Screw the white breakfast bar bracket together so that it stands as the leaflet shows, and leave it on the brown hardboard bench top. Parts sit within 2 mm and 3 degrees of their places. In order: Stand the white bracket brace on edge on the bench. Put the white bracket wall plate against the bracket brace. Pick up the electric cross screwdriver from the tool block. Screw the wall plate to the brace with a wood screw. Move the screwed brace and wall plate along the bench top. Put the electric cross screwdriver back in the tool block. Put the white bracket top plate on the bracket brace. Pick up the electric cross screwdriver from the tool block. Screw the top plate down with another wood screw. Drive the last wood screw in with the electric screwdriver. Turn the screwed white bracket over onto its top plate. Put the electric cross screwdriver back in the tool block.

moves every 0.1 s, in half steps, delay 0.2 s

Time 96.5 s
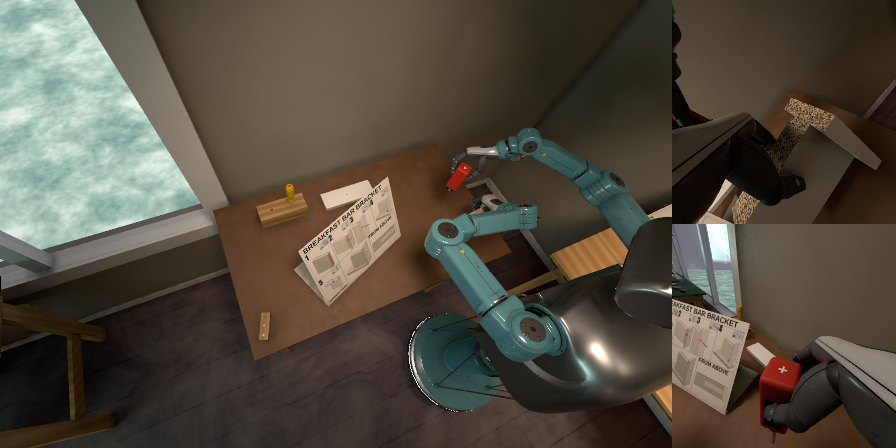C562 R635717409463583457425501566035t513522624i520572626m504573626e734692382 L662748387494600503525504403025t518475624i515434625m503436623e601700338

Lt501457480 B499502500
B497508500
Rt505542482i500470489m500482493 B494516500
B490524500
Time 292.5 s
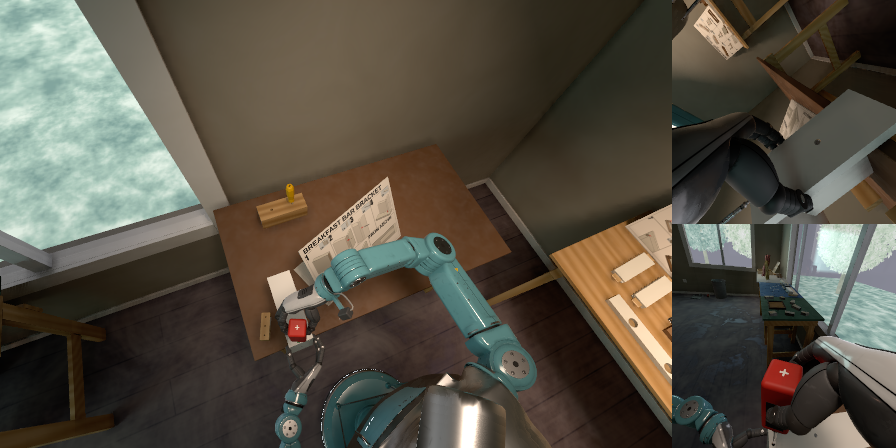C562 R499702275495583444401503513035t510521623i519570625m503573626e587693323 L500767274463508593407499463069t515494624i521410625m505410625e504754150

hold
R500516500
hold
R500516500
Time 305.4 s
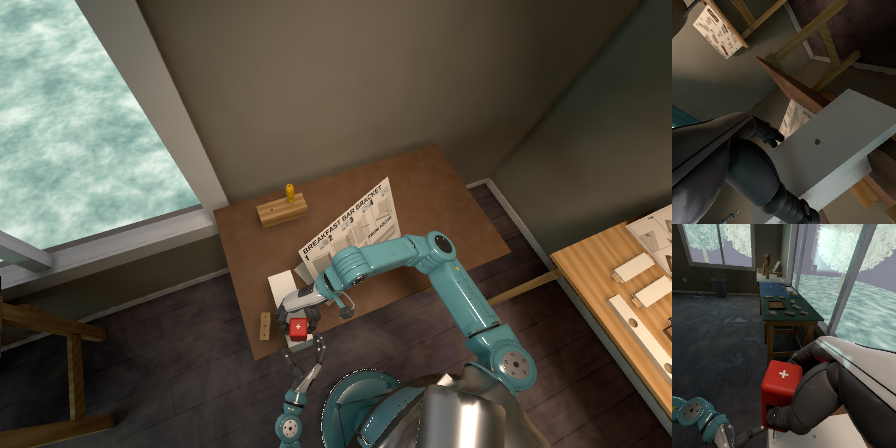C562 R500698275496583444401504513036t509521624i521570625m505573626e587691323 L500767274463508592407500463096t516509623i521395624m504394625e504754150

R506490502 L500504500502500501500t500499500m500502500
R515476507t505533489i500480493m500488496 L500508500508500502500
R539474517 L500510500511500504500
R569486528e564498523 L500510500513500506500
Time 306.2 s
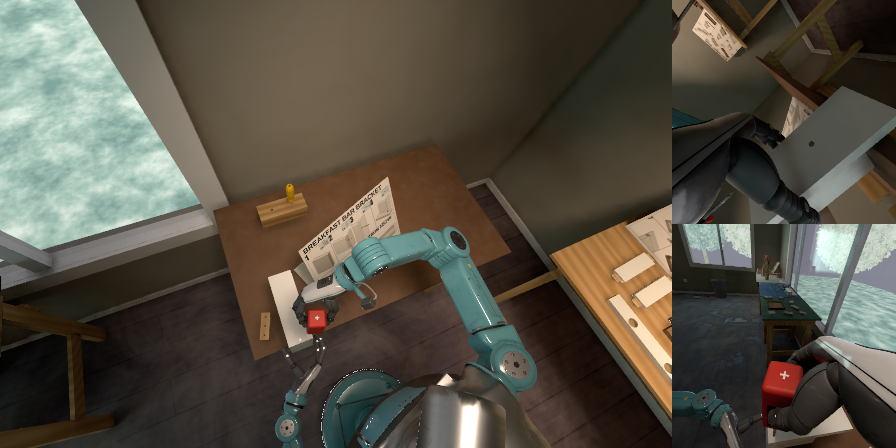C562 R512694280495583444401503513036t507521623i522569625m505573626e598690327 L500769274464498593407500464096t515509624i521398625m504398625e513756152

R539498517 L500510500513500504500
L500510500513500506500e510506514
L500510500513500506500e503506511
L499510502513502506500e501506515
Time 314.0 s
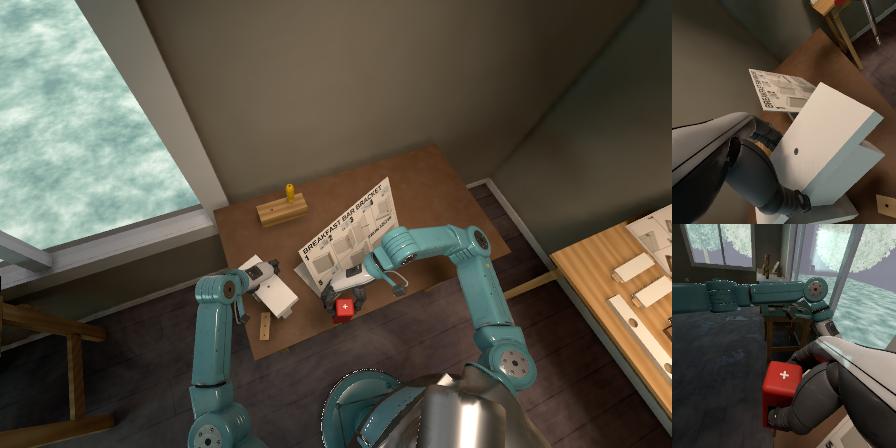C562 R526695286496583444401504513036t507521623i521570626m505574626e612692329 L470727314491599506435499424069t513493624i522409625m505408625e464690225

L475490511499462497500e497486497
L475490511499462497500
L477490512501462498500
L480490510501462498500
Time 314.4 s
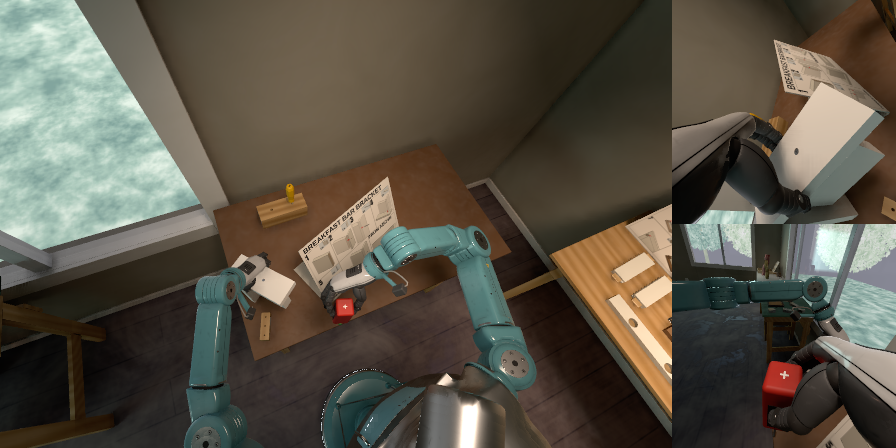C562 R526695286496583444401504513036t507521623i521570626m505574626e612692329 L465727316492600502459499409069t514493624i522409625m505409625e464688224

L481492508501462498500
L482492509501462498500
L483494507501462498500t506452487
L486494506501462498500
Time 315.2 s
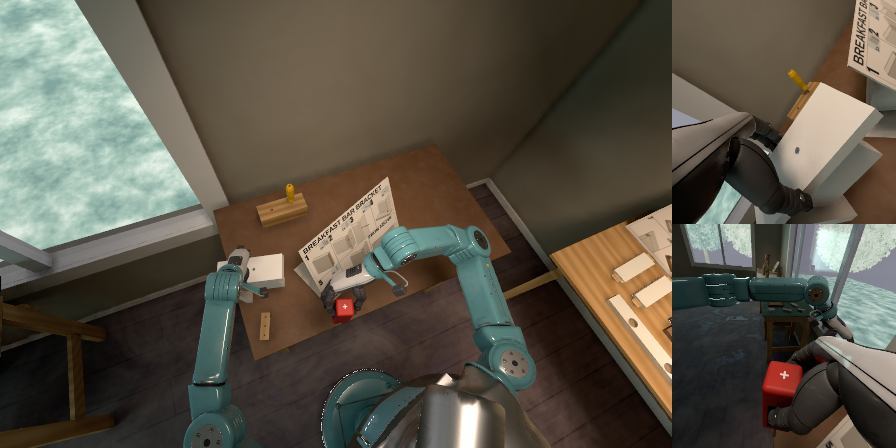C562 R526695286496583444401504513036t507521623i521570626m505574626e612692329 L457726320496600499514499401069t516493625i522409625m505409625e464685225

L489496501501462498500e506486506
L491496501503462497500e506488508
L494496500503462497500
L494498500501462498500
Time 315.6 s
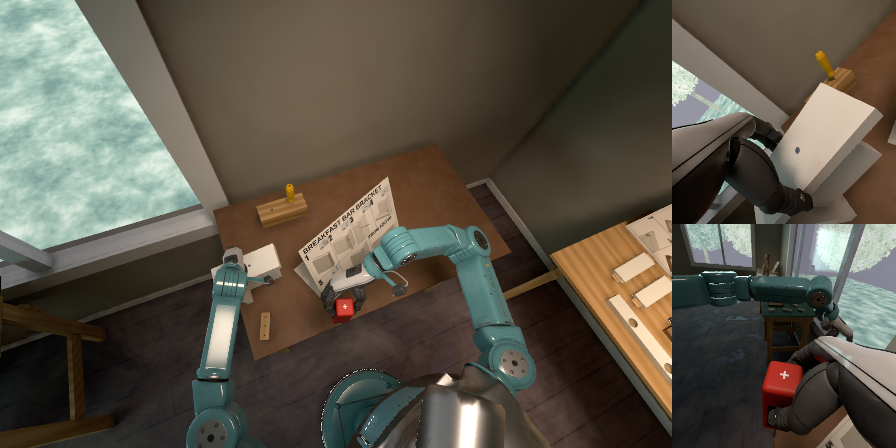C562 R526695286496583444401504513036t507521623i521570626m505574626e612692329 L454726321498600498541499409069t516493625i521409625m505409625e466683227

L496498499501462498500
L498500499503464499500
L497500497504466499500
L497500495503472497500
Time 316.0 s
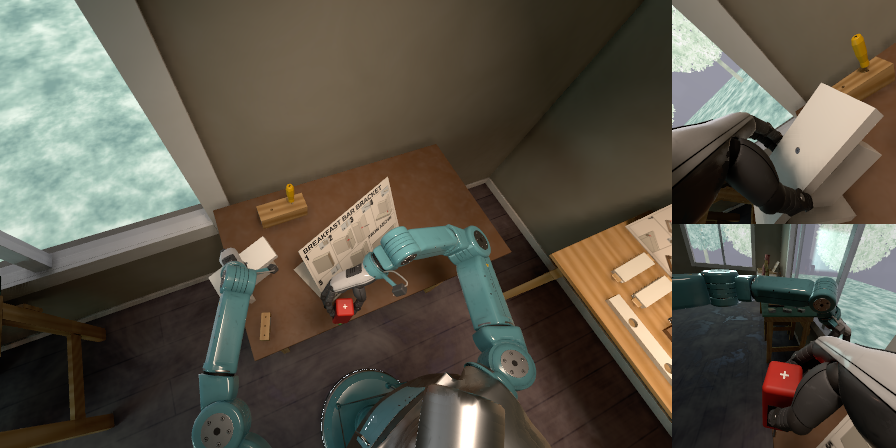C562 R526695286496583444401504513036t507521623i521570626m505574626e612692329 L453727321501600499562499422069t516493625i521409625m505409625e468682229

L497500495503480497500
L499496496503490499500
L501494498500496500500
hold
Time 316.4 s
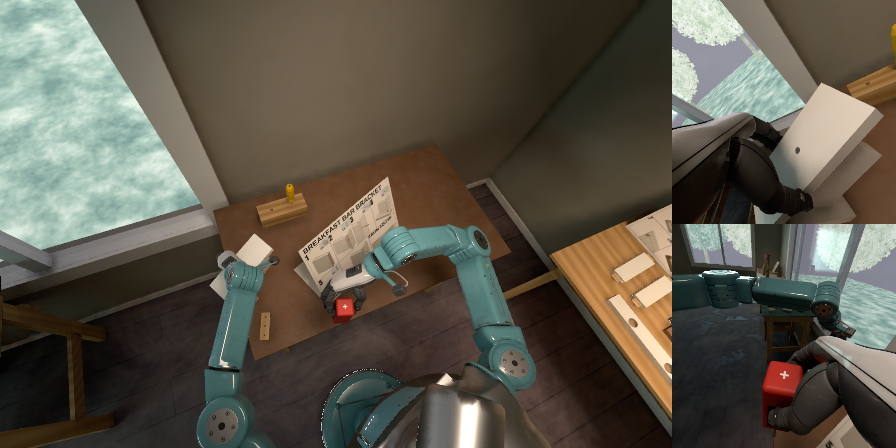C562 R526695286496583444401504513036t507521623i521570626m505574626e612692329 L452728321502600502577499437069t516493625i521409625m505409625e469683230

hold
L503494499t503453487i499533496m500518497
hold
hold
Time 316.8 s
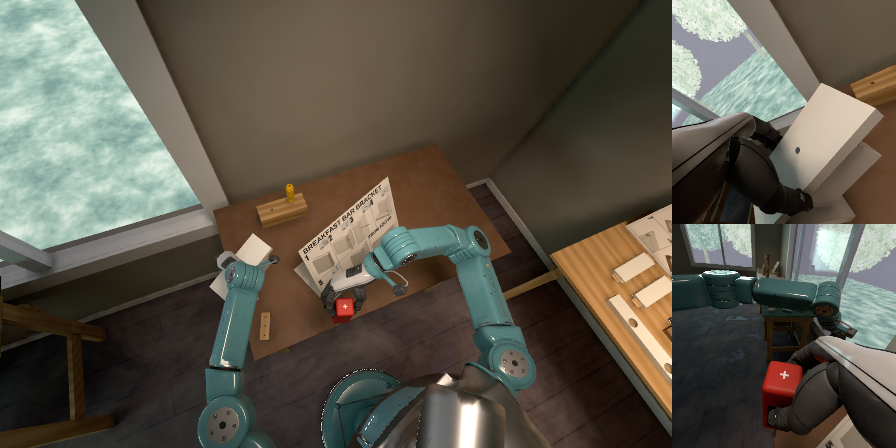C562 R526695286496583444401504513036t507521623i521570626m505574626e612692329 L452728321502600501578499438069t516493625i521409625m505409625e469683231

hold
hold
hold
L503498497503494499500
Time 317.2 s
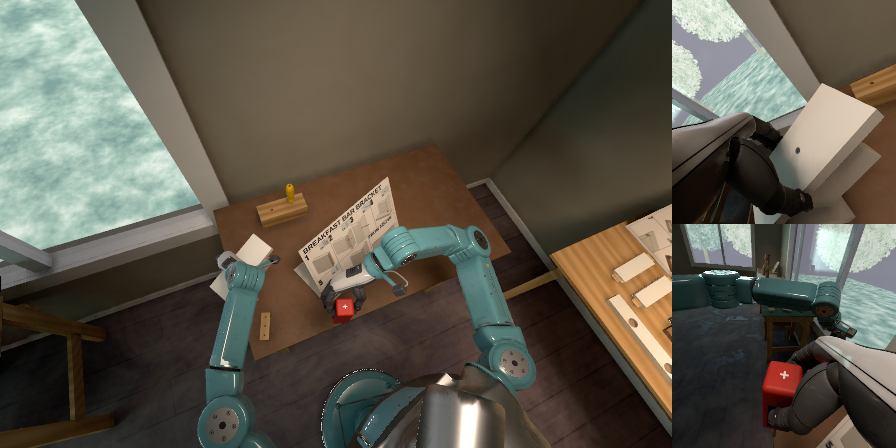C562 R526695286496583444401504513036t507521623i521570626m505574626e612692329 L452728321502600501578499437069t516493624i521409625m505409625e469683230

L501502492508486496500
L490506474515484492500
L477508453523486486500
L466508437529492482500e432518403
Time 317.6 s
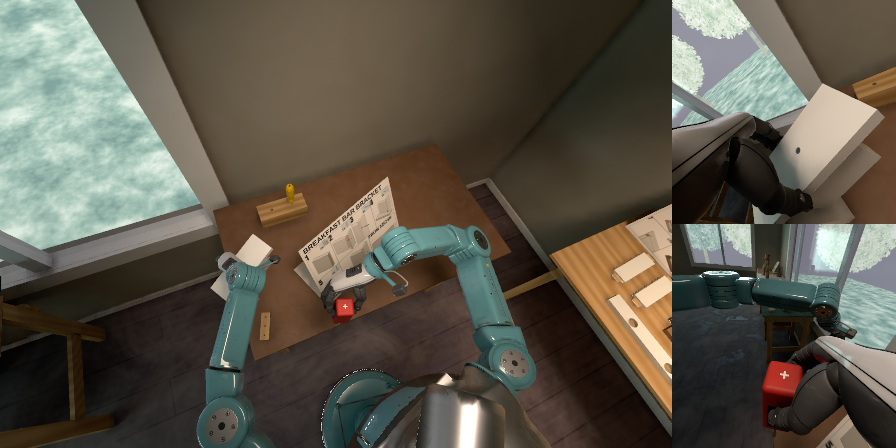C562 R526695286496583444401504513036t507521623i521570626m505574626e612692329 L452729320504600505582500442069t516493624i522410625m505409625e466684227

L461506431531496481500e437520388
L460512427531500481500
L460516428532500479500
L461522431532500479500
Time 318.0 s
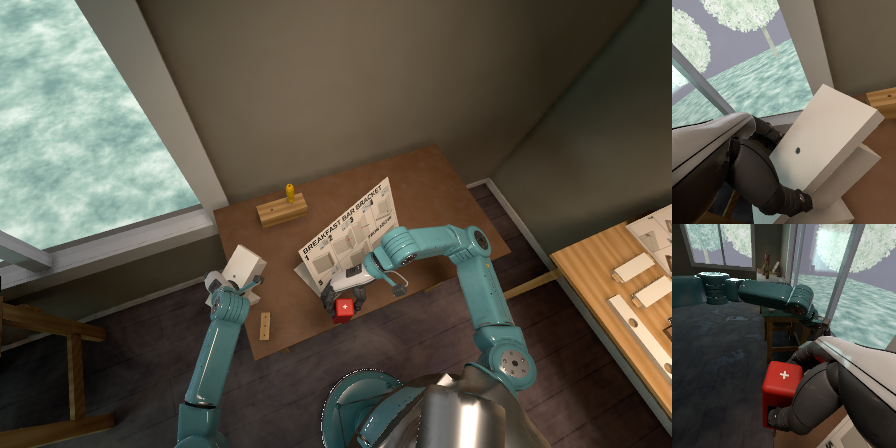C562 R526695286496583444401504513036t507521623i521570626m505574626e612691329 L446731309514596523585501447069t515494624i521410625m504409625e455688211

L462528433531500481500
L464534434531500481500
L466540437531500481500
L466544441531502481500e504522422
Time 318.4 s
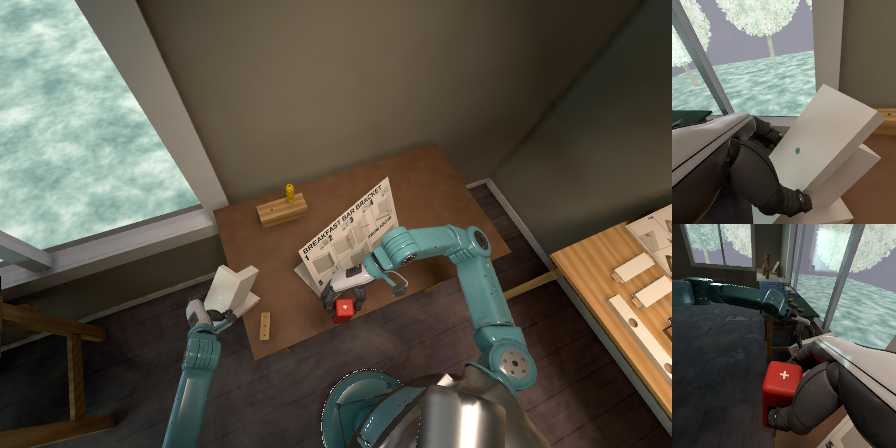C562 R526695286496583444401504513036t507521623i521570626m505574626e612692329 L438736296527586544585501447069t515494624i521410625m504409625e449696188

L471546447531502481500e505514439
L481544467531500482500
Rt508534489i500481494m499488496 L495542490528500484500
L516540524523500486500
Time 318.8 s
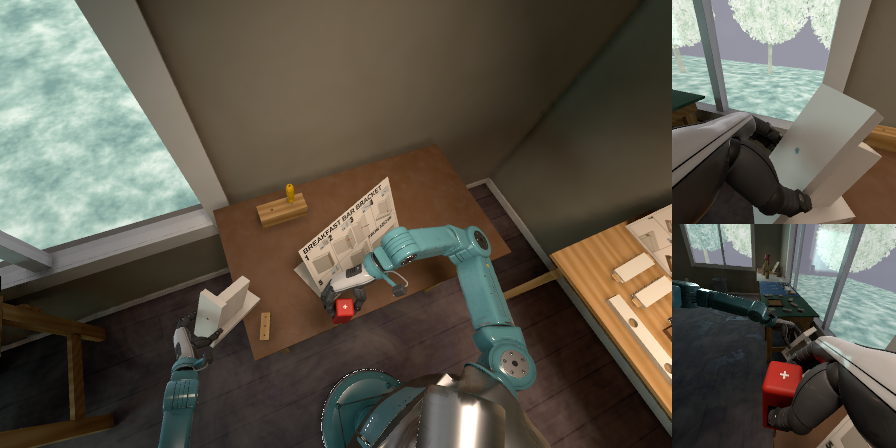C562 R526695286496583444401504513036t507521623i521570626m505574626e612692329 L431745284538569561585500447069t514493624i521410625m504409625e449701171

L529536549520498490500
L540532565518500491500
L540528567516500490500
L541524570515500492500
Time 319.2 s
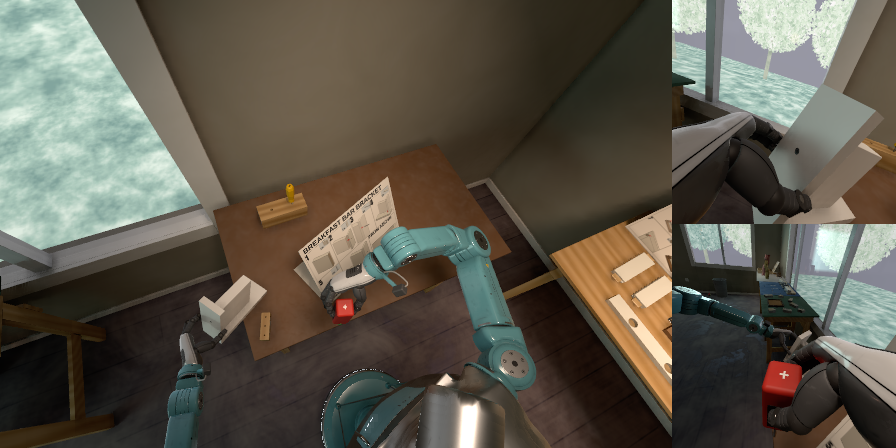C562 R526695286496583444401504513036t507521623i523570626m504574626e612692329 L435754289545551573585501447069t514494624i521410625m504409625e452711176

L541524570514498494500
L540524567513498494500
L535524562513500494500
L530520551512500495500
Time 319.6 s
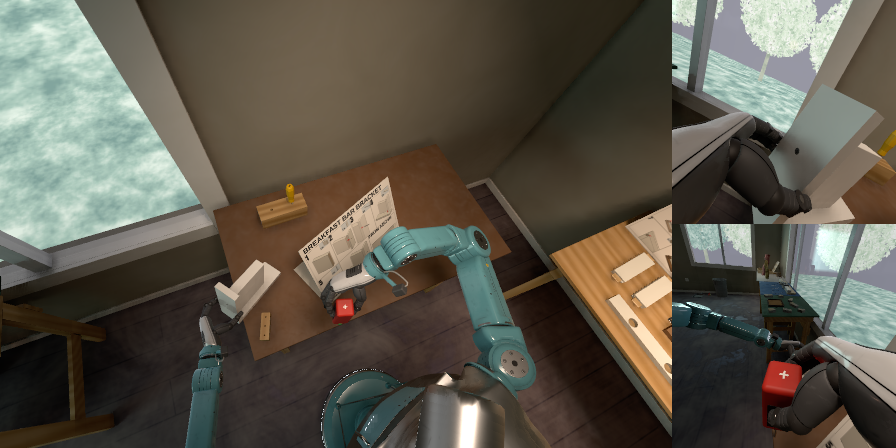C562 R526695286496583444401504513036t507521623i523570626m504574626e612692329 L443759302548542577585501447069t514494624i521410625m504409625e456721185

L525518541509498497500
L519520531509498497500
L516522528510500495500
L513522525511500493500t506452488m500518498
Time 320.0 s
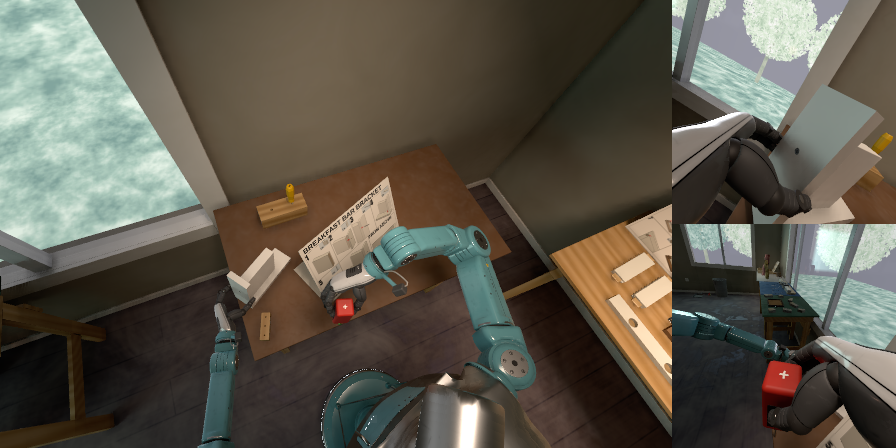C562 R526695286496583444401504513036t507521623i523570626m504574626e612692329 L450764313549534580585501447069t514494624i521410625m504409625e462726196

L511520518510500495500
L505512510
hold
L500498500
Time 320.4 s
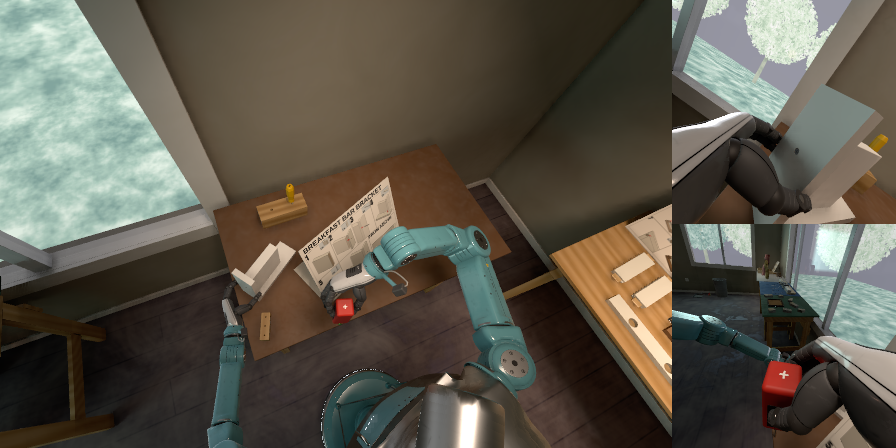C562 R526695286496583444401504513036t507521623i523570626m504574626e612692329 L453769319551525582585501447069t514494624i521410625m504409625e465726205

hold
hold
L500500500t503475498i500517500m500509500
Lt499500500i500501500m500501500
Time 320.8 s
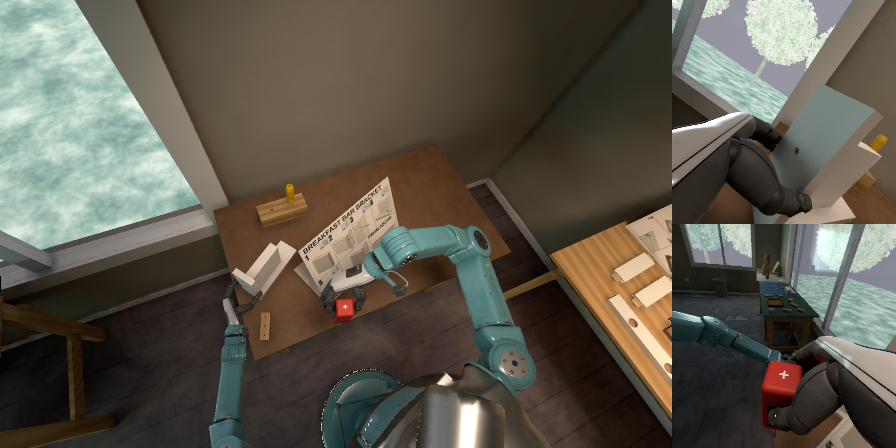C562 R526695286496583444401504513036t507521623i523570626m504574626e612692329 L453769319551525582585501447070t515494624i521409625m503409625e466726205

Lt500501500i500499500m500499500
Lt500501500i500498500m500498500
Lt501500500i500498500m500498500
Lt500501500i500497500m500497500
Lt501508499i500492500m500492500
Lt501513499i500488499m501487500
Lt501512499
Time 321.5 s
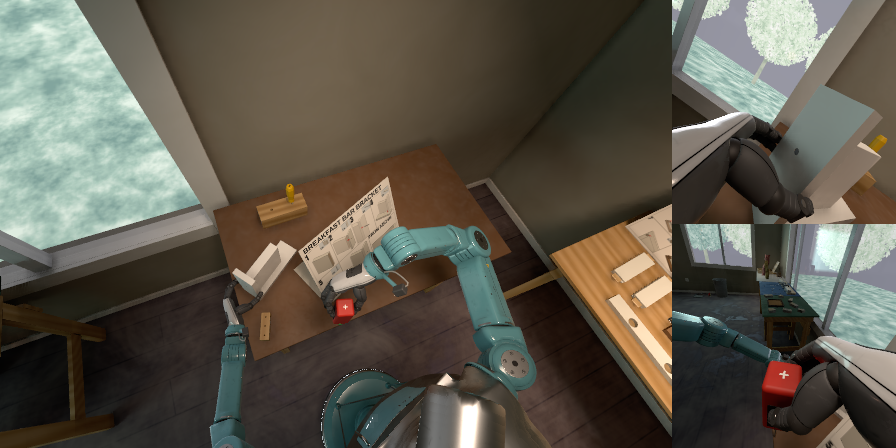C562 R526695286496583444401504513036t507521623i523570626m504574626e612692329 L453769319551525582585501447076t514497624i521406625m503406625e466726206

Lt500506500
hold
Lt500499501i500501501m500501500
Li500502501m500503500
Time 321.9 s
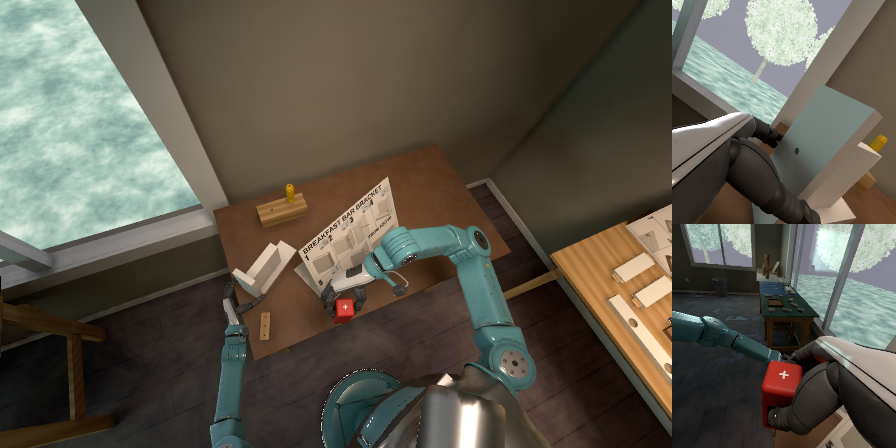C562 R526695286496583444401504513036t507521623i523570626m504574626e612692329 L453769319551525582585501447096t515510623i521394624m504394625e466726206

Li500502501
Lm500502500
Lm500501500
hold
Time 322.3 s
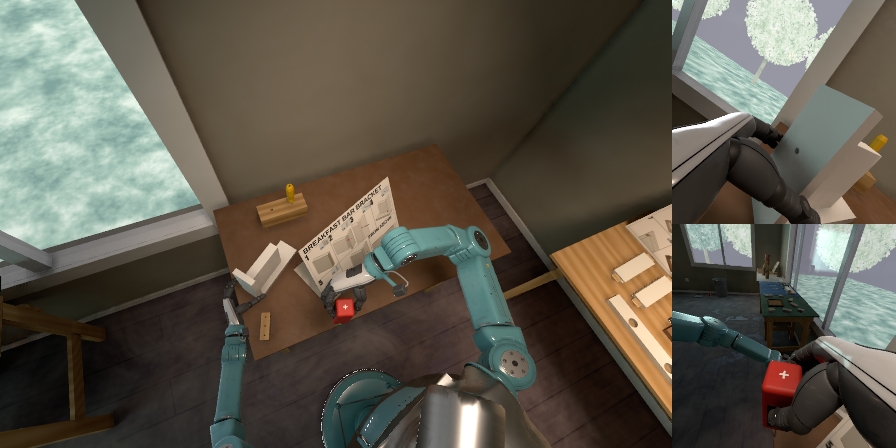C562 R526695286496583444401504513036t507521623i523570626m504574626e612692329 L453769319551525582585501447096t515509624i521396625m504396625e466726206

L499498497
L492494485
L484492472
L477488461
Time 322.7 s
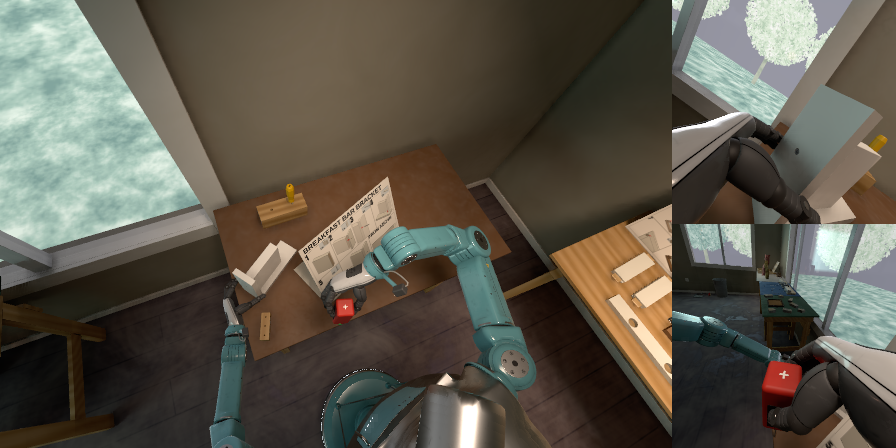C562 R526695286496583444401504513036t507521623i523570626m504574626e612692329 L453769319551525582585501447096t515509624i521398625m504397625e466726205

L476488457
L477488461
L482490469
L491494482
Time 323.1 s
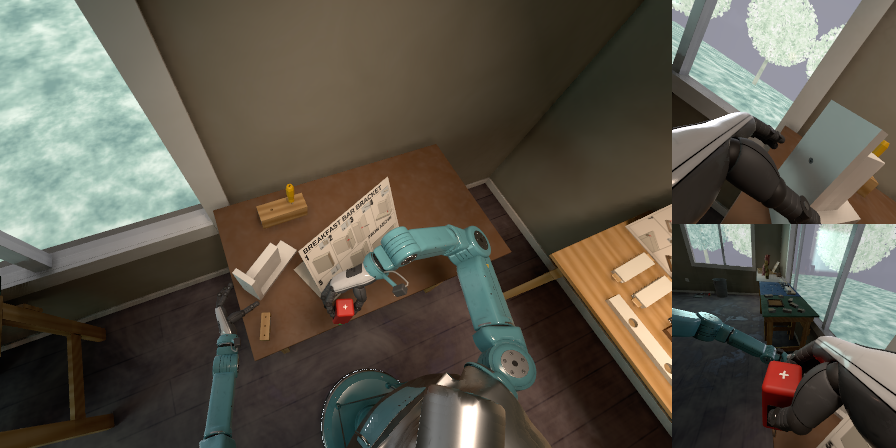C562 R526695286496583444401504513036t507521623i523570626m504574626e612692329 L448766310551526582585501448096t515509624i521398626m504397625e460724196

hold
L500500500
hold
hold
B502502500
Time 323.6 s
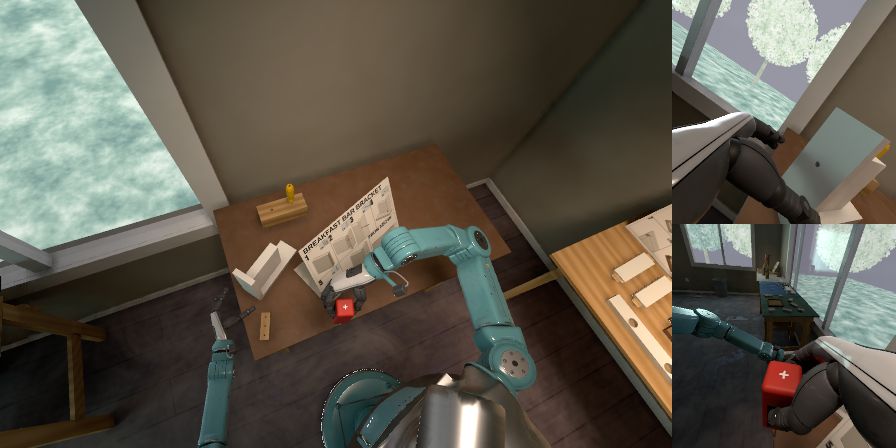C562 R526695286496583444401504513036t507521623i523570626m504574626e612692329 L446766308551525582585501447096t515509624i521398626m504397625e459723194

B508508500
B517517500
B525527500
B532534500
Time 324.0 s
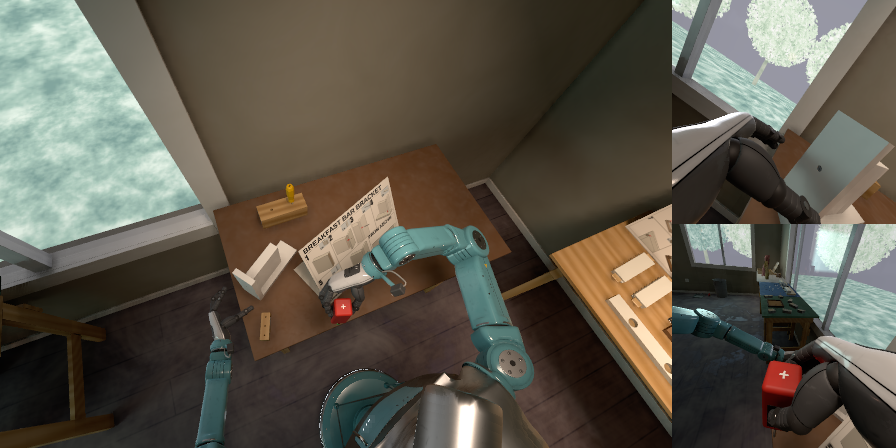C562 R522694286496583444401503513036t508521623i523570626m504574626e607692329 L442765308551526582585501447096t515509624i521398626m504397625e454723195

B538539500
B542543500
B543545500
B543545499
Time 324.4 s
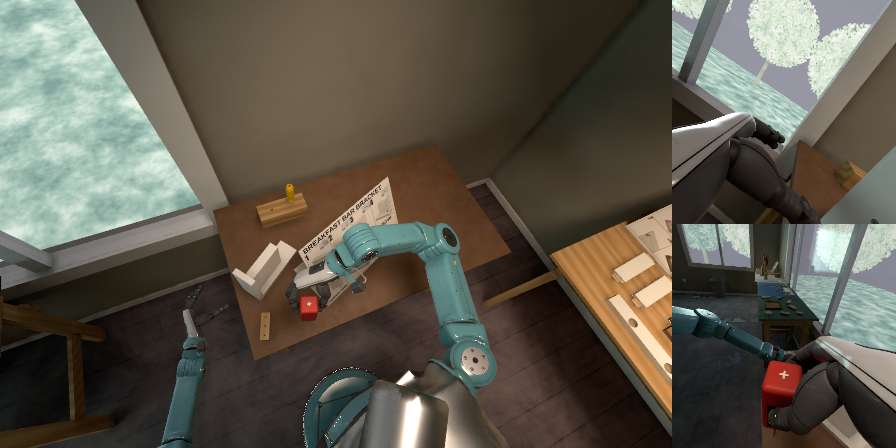C562 R502695288496583444401504513036t508521623i523570626m504574626e591692331 L422766310551525582585501447096t515509624i521398626m504397625e438723196

B541543499
B538539500
B533533500
B526526500
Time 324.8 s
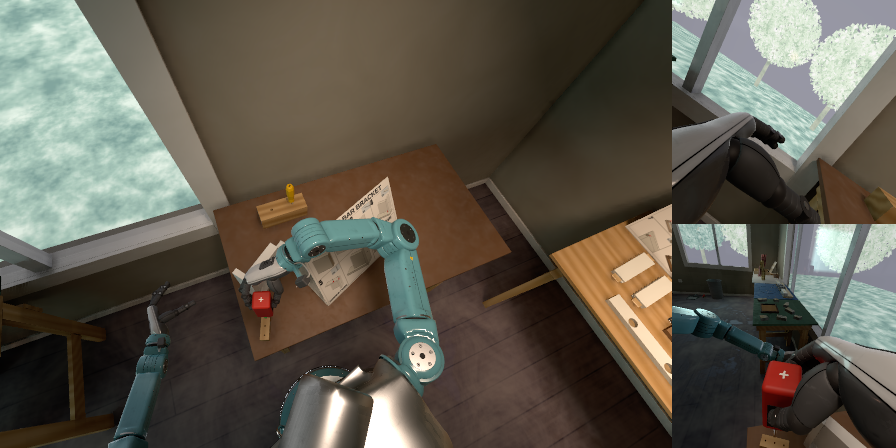C562 R471695290496583444401504513036t508521623i523570626m504574626e558692333 L391766312551525582585501447096t515509624i521398626m504397625e404723199

B518519500
B509510500
hold
hold
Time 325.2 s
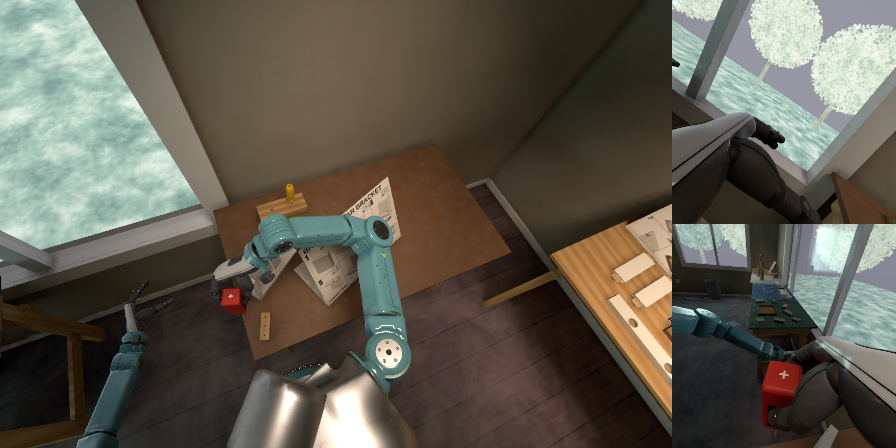C562 R459695291496583444401504513036t508521623i523570626m504574626e546692334 L379766313551525582585501447096t515509624i521398626m504397625e393723200

hold
hold
hold
hold
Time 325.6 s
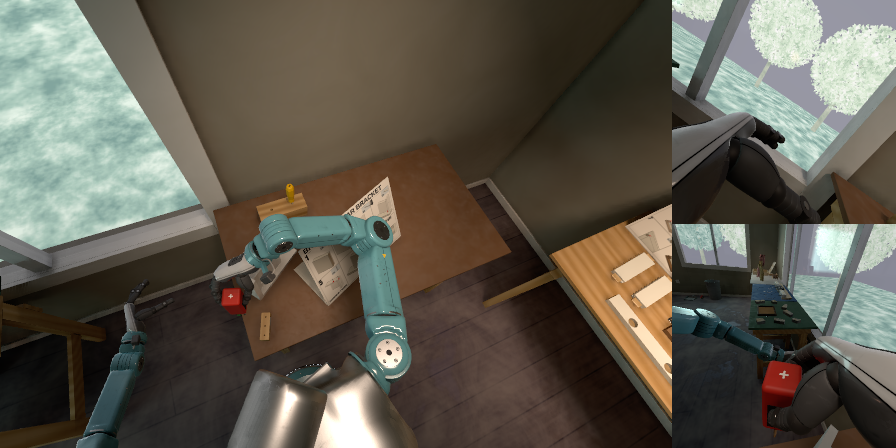C562 R460695291496583444401504513036t508521623i523570626m504574626e546692334 L380766313551525582585501447096t515509624i521398626m504397625e393723200

hold
R495494522498508499500
R490488545496518499500
R484480569494526500500
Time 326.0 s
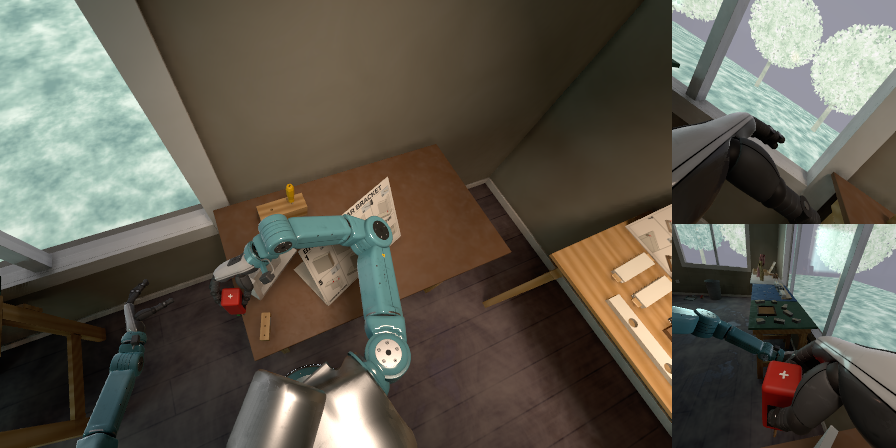C562 R459694292495583444401504515036t508521623i523570626m504574626e546692334 L380766313551525582585501447096t515509624i521398626m504397625e392723200

R482476582492532499500
R480474590490536499500
R479474592490538499500t507534489i498481494m500488497
R479474592492538499500
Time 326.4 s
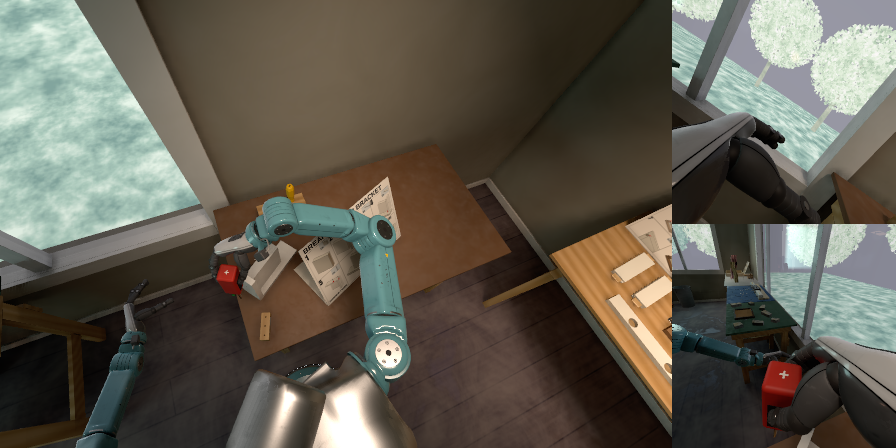C562 R455690309483579441407506536036t508521623i523570626m504574626e548690335 L380766313551525582585501447096t515509624i521398626m504397625e392723200

R479476592492538499500
R478476589492538499500
R481480586492538498500
R484482583492538498500
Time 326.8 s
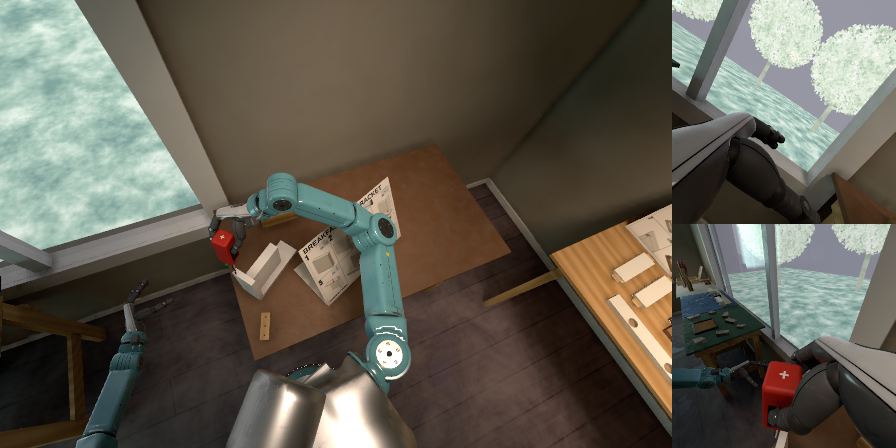C562 R451685326469576443418510557036t507521623i522570626m504574626e548687335 L380766313551525582585501447096t515509624i521398626m504397625e392723200

R488488578494538498500e496478499
R490492572496538499500
R493496567496540499500
R497500562496540499500
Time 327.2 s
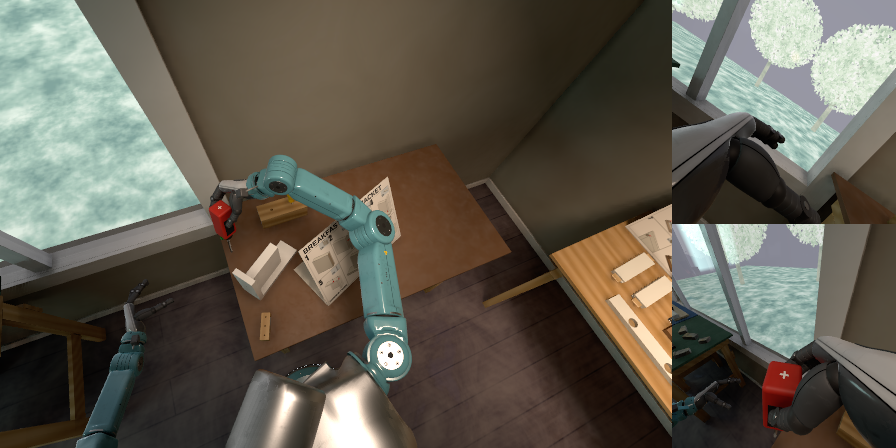C562 R448682344455573449437515576036t507521623i522570626m504574626e545684334 L380766313551525582585501447096t515509624i521398626m504397625e392723200

R501506557497538497500
R504510554499538497500
R506514548499538497500
R509518543499540496500
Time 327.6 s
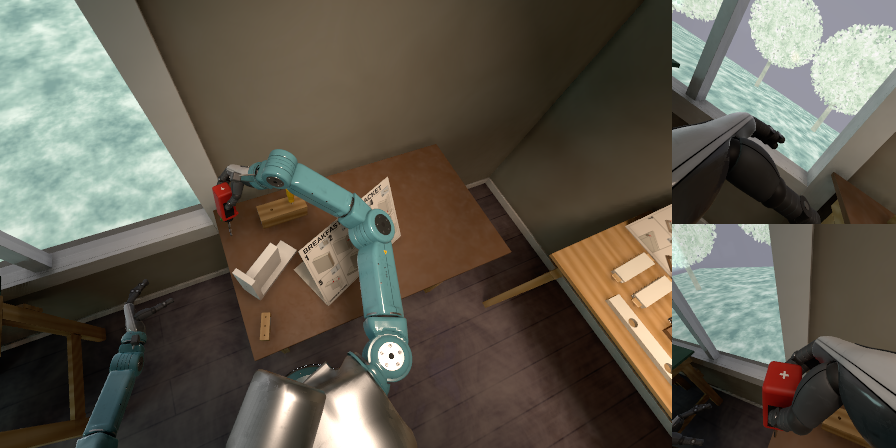C562 R447684359443573463464518591036t507521623i522570626m504574626e545681334 L380766313551525582585501447096t515509624i521398626m504397625e393723200

R511524537501540496500
R513528531501538496500
R516532530502538494500
R516532528502538494500
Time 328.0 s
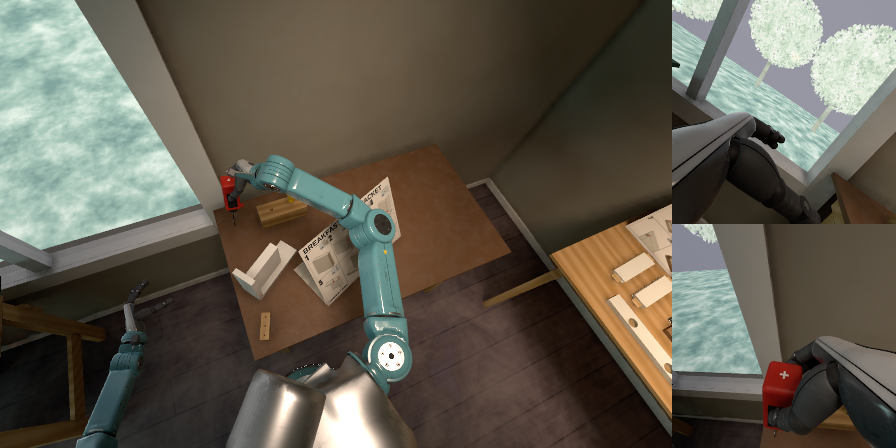C562 R449689368436574480492519598036t507521623i522570626m504574626e545682334 L380766313551525582585501447096t515509624i521398626m504397625e392723200

R516532528502538494500e500500500
R516532528502538494500
R516532528502538494500
R514532528502538494500
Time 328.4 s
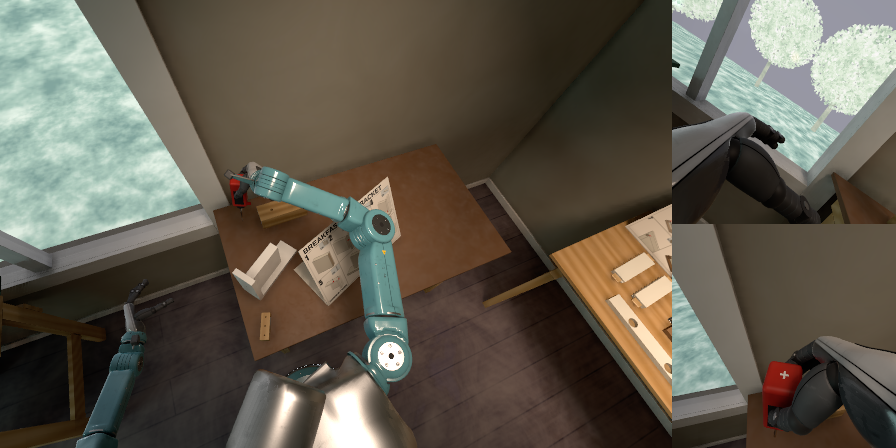C562 R452695374436577497517518597036t507521623i522570626m504574626e545683334 L380766313551525582585501447096t515509624i521398626m504397625e392723200

R516532528502538494500
R516532528501538496500
R514532530501538496500
R514532530502538494500
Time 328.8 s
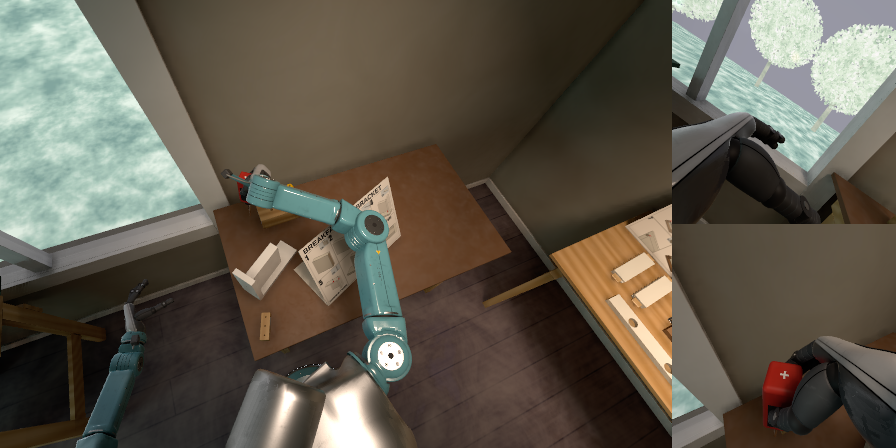C562 R456703382441579517546516587036t507521623i522570626m504574626e540684334 L380766313551525582585501447096t515509624i521398626m504397625e392723200

R514532530500538494500
R514534530500538494500
R514532530502538494500e459500489
R514532528502538494500
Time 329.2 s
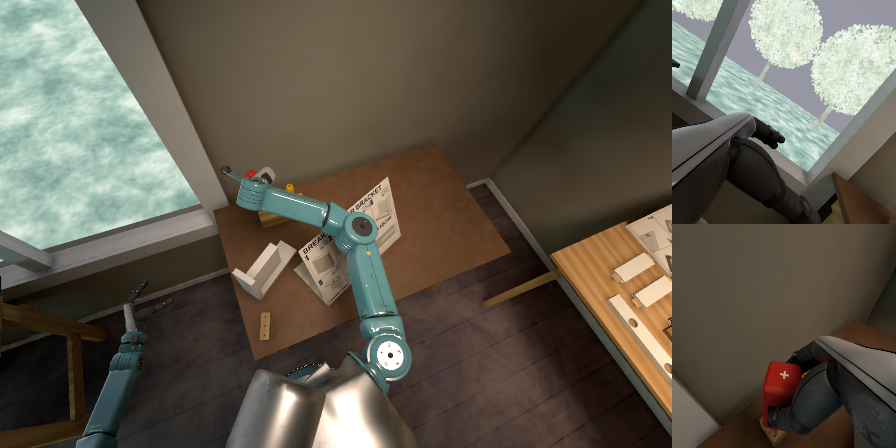C562 R460711389451581532569513571036t507521623i522570626m504574626e533686333 L380766313551525582585501447096t515509624i521398626m504397625e392723200

R514530530504538495500
R512532529502538494500
R510530528502536494500
R510524522501528496500
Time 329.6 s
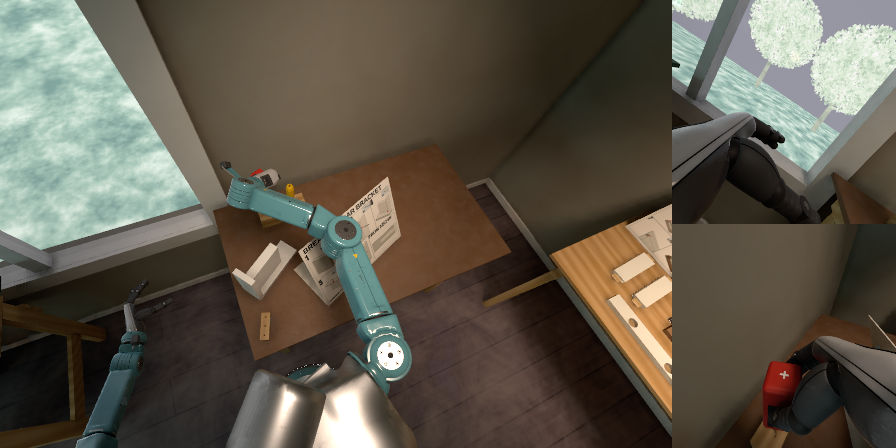C562 R463717395464582544585510552036t507521623i522570626m504574626e525686331 L380766313551525582585501447096t515509624i521398626m504397625e392723200

R508516515501520498500
hold
R502500501
hold
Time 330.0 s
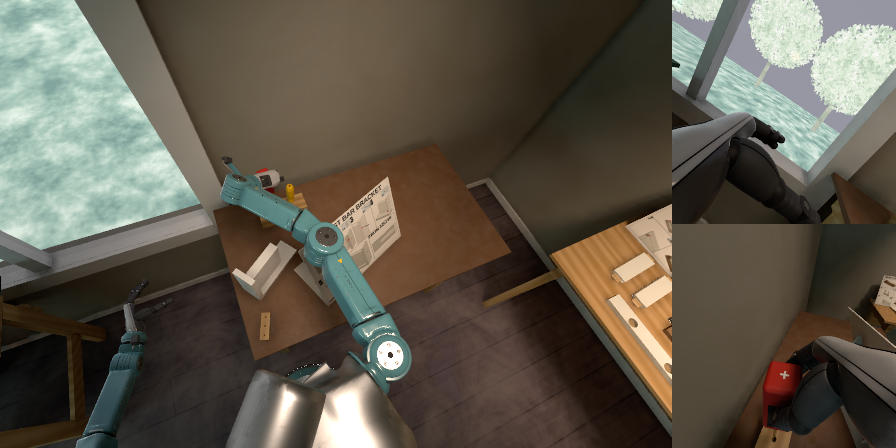C562 R465722399474583550593508535036t507521623i522570626m504574626e514687326 L380766313551525582585501447096t515509624i521398626m504397625e392723200

hold
hold
R501514498
R501530498
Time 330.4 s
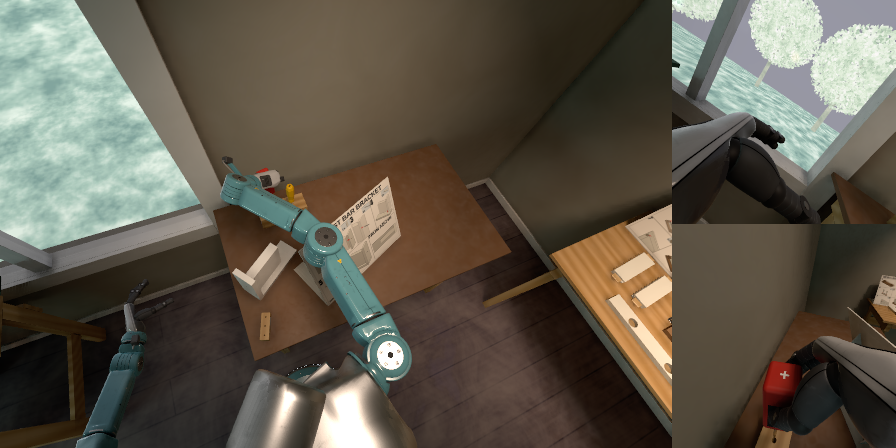C562 R465722399474583550593508535036t507521623i522570626m504574626e513687326 L380766313551525582585501447096t515509624i521398626m504397625e392723200

R501538498
R501534498
R501540498
R500544500
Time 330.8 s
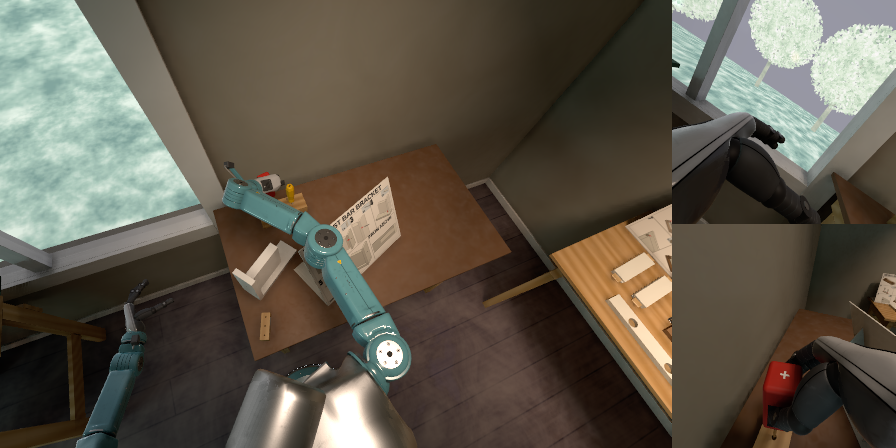C562 R465730399474583550593508535036t507521623i522570626m504574626e514691326 L380766313551525582585501447096t515509624i521398626m504397625e392723200

R500550500
R500550500
R501542498
R501528498
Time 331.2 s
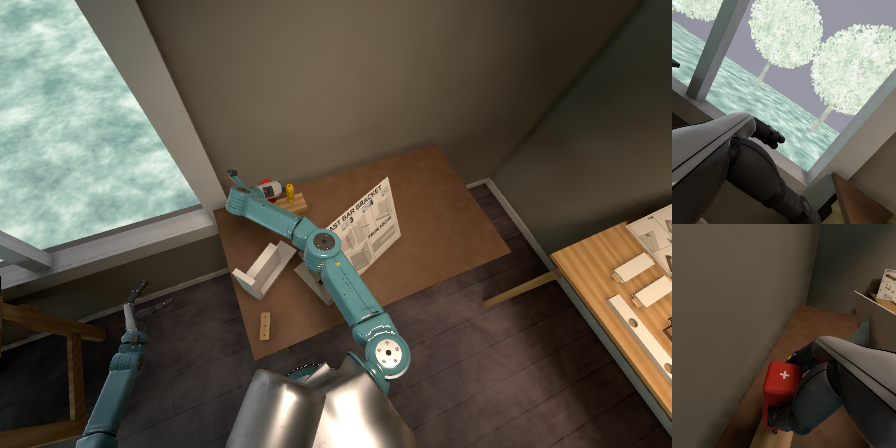C562 R465739399475583550593507535036t507521623i522570626m504574626e513695325 L380766313551525582585501447096t515509624i521398626m504397625e392723200

R500512500
R500502500
hold
hold
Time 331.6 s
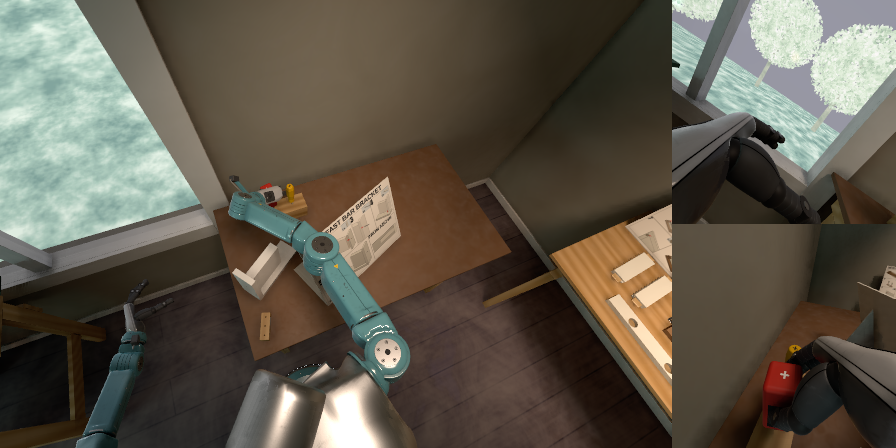C562 R465744399474583550593508535036t507521623i522570626m504574626e512699324 L380766313551525582585501447096t515509624i521398626m504397625e392723200

R500500500t504518497i499490498m500494499
Rt501500500i500499500m500499500
Rt500499500i500501500m500501500
Rt500499500i500502500m500502500
Rt500499500i500502500m500503500
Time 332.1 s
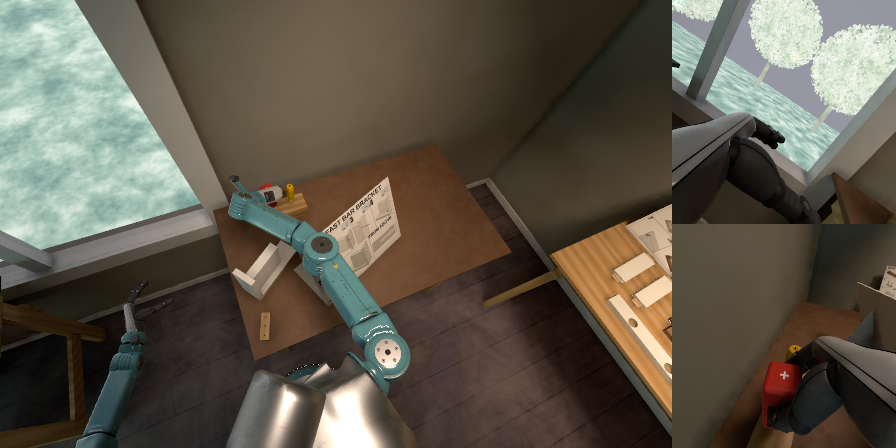C562 R465744399474583550593507535039t507519624i522571626m504575627e512699324 L380766313551525582585501447096t515509624i521398626m504397625e392723200

Rt500498500i500502500m500503500
Rt504493500i500508499m500507499
Rt506489501i500513500m500510499
Rt506491501m500508499
Rt504495500m500504499
